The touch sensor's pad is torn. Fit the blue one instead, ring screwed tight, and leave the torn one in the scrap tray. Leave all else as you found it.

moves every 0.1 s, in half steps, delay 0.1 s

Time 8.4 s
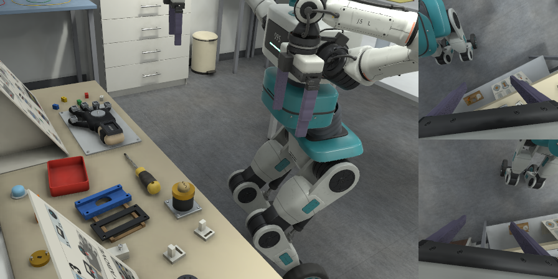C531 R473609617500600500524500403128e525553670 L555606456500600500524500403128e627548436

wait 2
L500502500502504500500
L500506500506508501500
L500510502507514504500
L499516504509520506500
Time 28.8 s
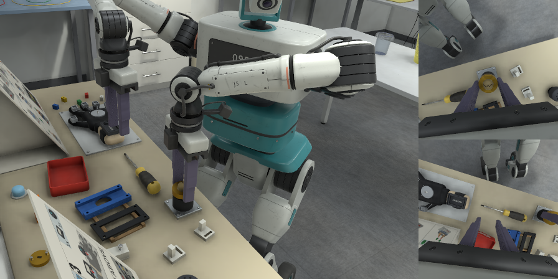C531 R450625465500600500566500425044e423545534 L494641426499600500562500422053e566553414

L502500500500390500500e495474515
L502500500502390500500
L502500500502392500500e494472519
L502500500500392500500
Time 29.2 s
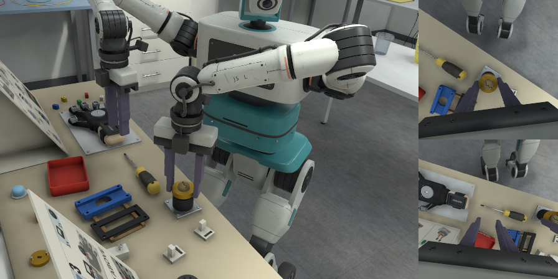C531 R450625465500600500566500425044e423545534 L495641426500600500600500494053e565547418

L502500500500392500500
L502500500500390500500e491472523
L502500500500390500500
L500500500500392500500e486470530
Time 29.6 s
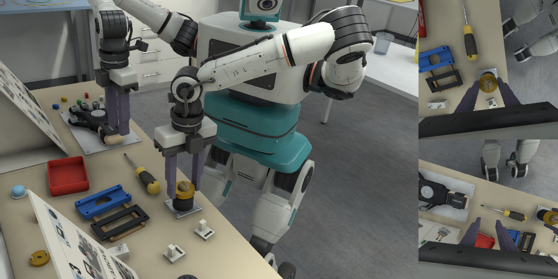C531 R450625465500600500566500425044e423545534 L495641426500600500571500571053e563541422

L500500500500392500500
L500500502500400500500e478464547
L502502502500414498500e455442591
L500500500500442500500e455450591
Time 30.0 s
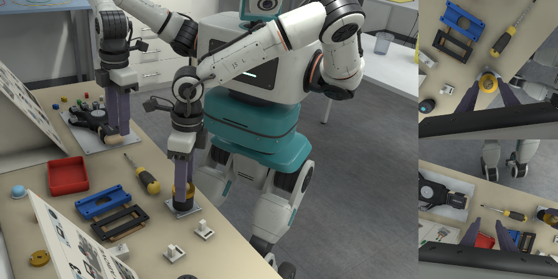C531 R450625465500600501566500425044e423545534 L495641426500600500503500600053e557532435

L500500498498476500500
hold
hold
L500500498498500500510
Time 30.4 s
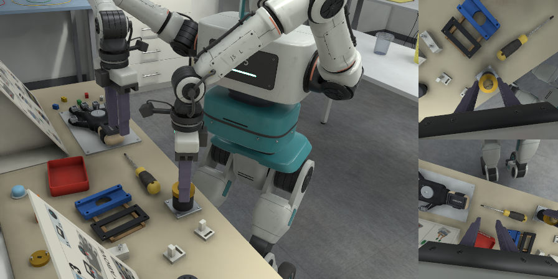C531 R450625465500600500566500425044e423545534 L495641426500600500492500600053e554529440

hold
hold
hold
hold
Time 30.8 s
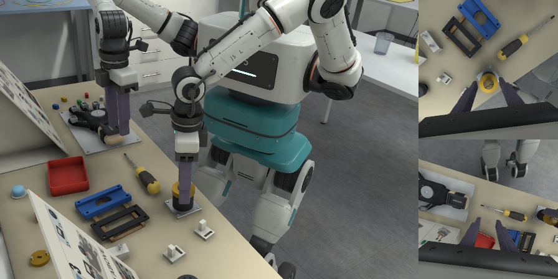C531 R450625465500600500566500425044e423545534 L495641426500600500492500600063e554529441

L500500500500520500500
L500500502500550500500e522522453
L500500502500576500500e536540424
L500500500500596500500e536550424
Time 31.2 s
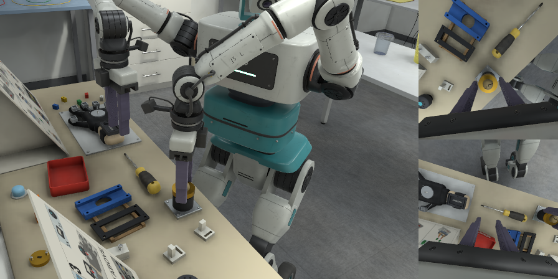C531 R450625465500600500566500425044e423545534 L495641426500600499527501596063e559534432

L500500500500606500500
L500500500500608500500
L500500500500608498500
L500502500500608498500
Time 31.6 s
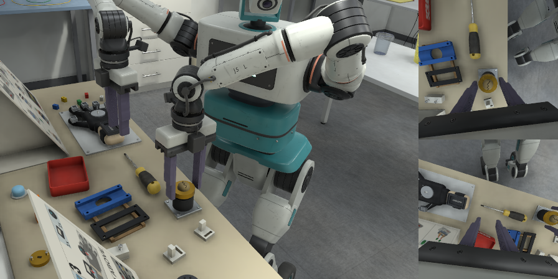C531 R450625465500600500566500425044e423545534 L495641426500600499589500545063e563543421

L498502500500608500500e509530475
L500500500500608500500
L500500500500608500500e508524483
L500500500500608498500
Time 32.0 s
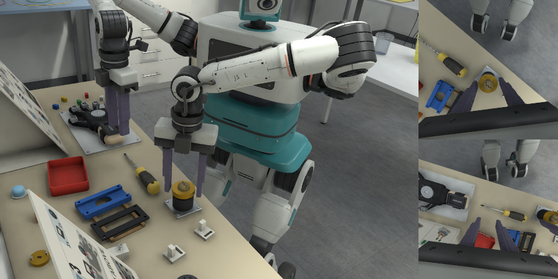C531 R450625465500600500566500425044e423545534 L495641426499600500593501464063e566549416

L500500502500608498500e503524486
L500500500500608500500
L500500500500610500500e505524487
L500502500500610500500
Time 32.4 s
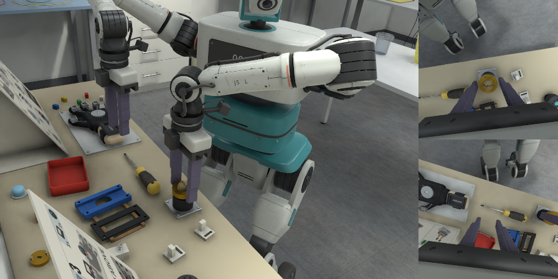C531 R450625465500600500566500425044e423545534 L495641426500600500535500406063e567555413

L500500500500608500500e502520490
L500500500500608500500
L500500500500608500500e499518494
L500502500500608500500
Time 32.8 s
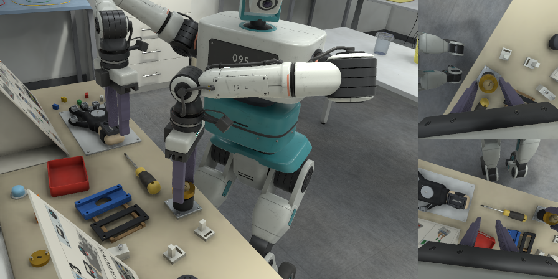C531 R450625465500600500566500425044e423545534 L495641426500600501454501411063e567560411

L500500500500610500500e501516494
L500500500500610500500
L500500500500608500500
L500500500500608500500e501512496
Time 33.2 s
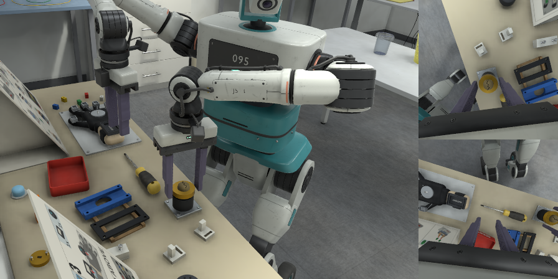C531 R450625465500600500566500425044e423545534 L495641426501600501403501475063e567564409

L500500500500608502500
L500500500500608502500
L500502500500610500500e501514496
L500500500498610500500
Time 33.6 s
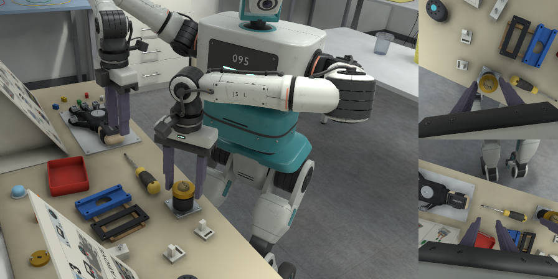C531 R450625465500600500566500425044e423545534 L495641426500600500417500555063e567567408

L500500500498608500500e498510498
L500500500500608500500
L500500500500602500500e500510498
L500500500500590500500
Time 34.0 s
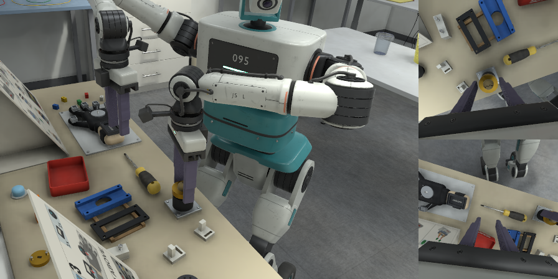C531 R450625465500600500566500425044e423545534 L495641426500600499483501599063e567570408

L500498500500562500500
L500500500500526500500
hold
hold
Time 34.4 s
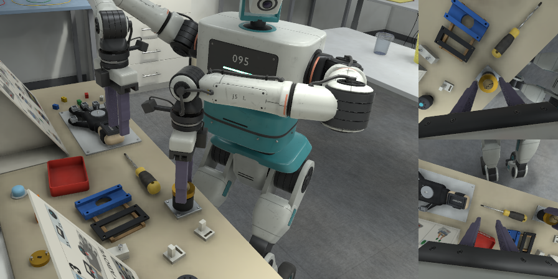C531 R450625465500600500566500425044e423545534 L495641426500600499512501599063e567571408

L500500500500500500483
hold
hold
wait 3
L500500500500492500500
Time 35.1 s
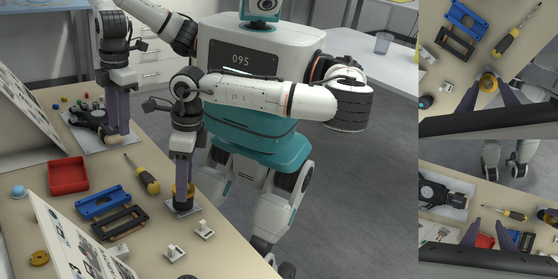C531 R450625465500600500566500425044e423545534 L495641426500600499512501599053e567571408

L500500500500466500490e500490502
L500500500500436500500
L500500500500412500500
L500500500500398500500e502488502
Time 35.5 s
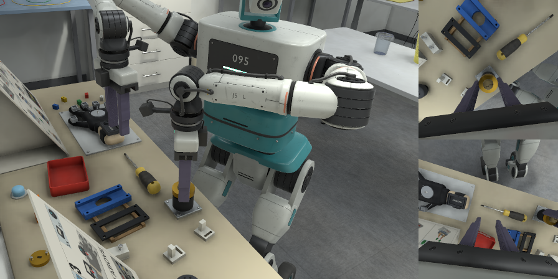C531 R450625465500600500566500425044e423545534 L495641426500600499477501597053e567569408

L500500500500392500500
L500500500500392500500e499486504
L500500498500392500500
L500500498500390500500e504486503
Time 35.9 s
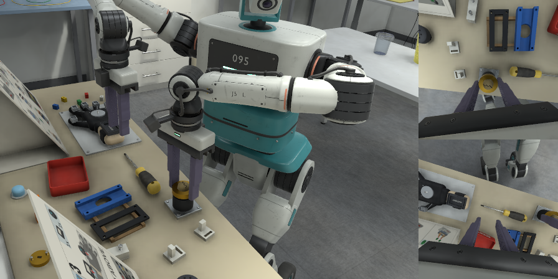C531 R450625465500600500566500425044e423545534 L495641426501600500413501549053e567566409

L500500498500390500500
L500500498500392500500e503482505
L500500498500392500500
L502500498500390500500e503482505
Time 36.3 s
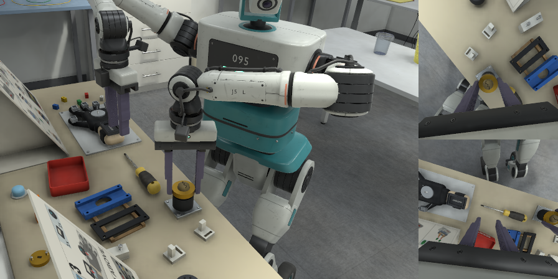C531 R450625465500600500566500425044e423545534 L495641426501600500405501468053e567563410

L502500498500390500500
L502500498500392500500e501480506
L502500498498392500500
L502500498498390500500e498478510
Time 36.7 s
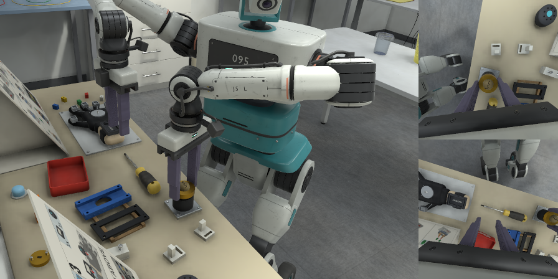C531 R450625465500600500566500425044e423545534 L494640426500600501461501408053e567559411

L502500498500390500500
L502500498500392500500e498476512
L502500500500392498500
L502500500500390498500
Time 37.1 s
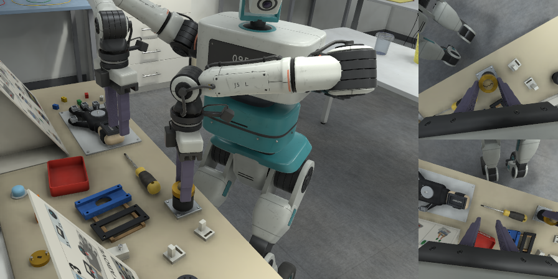C531 R450625465500600500566500425044e423545534 L494640426499600500542501409053e567554413

L502500500500390500500e495472515
L502498500500392500500
L502498500500392500500e492472519
L502496500500390500500
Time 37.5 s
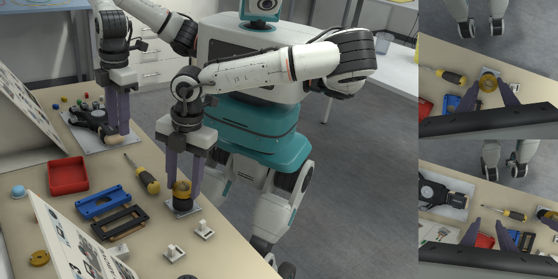C531 R450625465500600500566500425044e423545534 L495640426499600500596501471053e565548417

L502496500500390500500e492470521
L502496500500392500500
L502496500500392500500e488470526
L500496500500390500500
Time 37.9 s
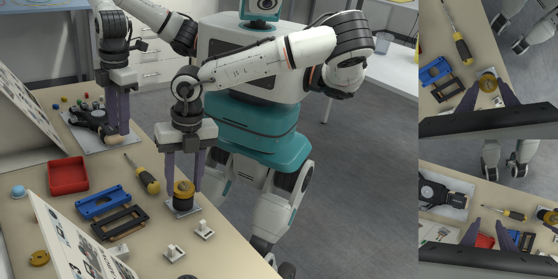C531 R450625465500600500566500425044e423545534 L495640426500600499585501552053e563542422

L500496500500390500500e488470530
L500496500500394500500
L502496502500408498500e471452563
L502498500500424500500e453438601
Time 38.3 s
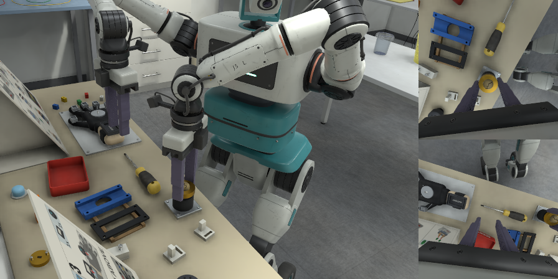C531 R450625465500600500566500425044e423545534 L495640426500600500520500598053e559534431

L500498498500454502500e466460577
hold
hold
hold
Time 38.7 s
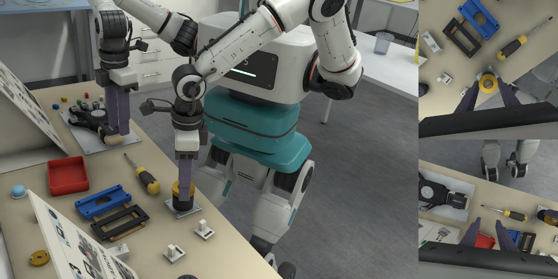C531 R450625465500600500566500425044e423545534 L495640426500600500492500600053e554529441

L500498498498500498510
hold
L500500500500500500500
hold
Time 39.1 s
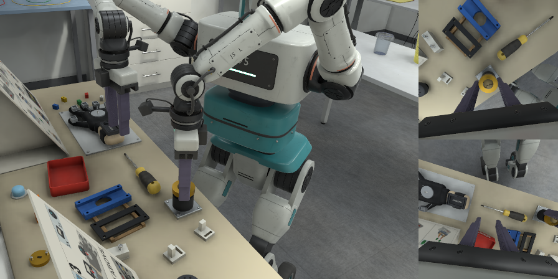C531 R450625465500600500566500425044e423545534 L495640426501600500492500600063e554529441

L500500500500506500500
L500500500500526500500e514510472
L500502502500550500500e528526442
L500502500500572500500e532538433
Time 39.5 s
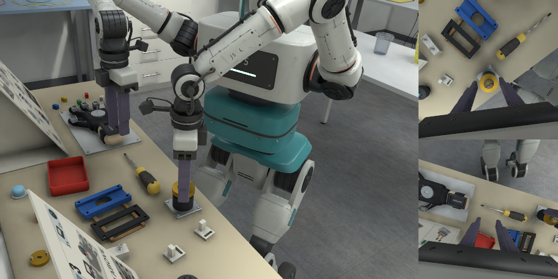C531 R450625465500600500566500425044e423545534 L495640426500600500506500600063e557532435

L500502500500586500500e529544437
L500502500500590500500
L500502500500588500500
L500502500500580500500
